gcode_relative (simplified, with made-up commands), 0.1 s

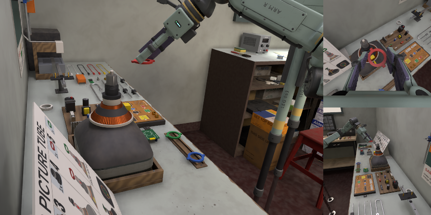R 742 -339 1084, 37 -58 -72, -84 -55 0, 50. Base. Camera 1204 147 1209, -69 -62 -38, -69 72 8

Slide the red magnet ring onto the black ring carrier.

G91 G1 X19.4 Y-7.7 Z-0.7 A-0.2 B0.0 C0.2 S45.5
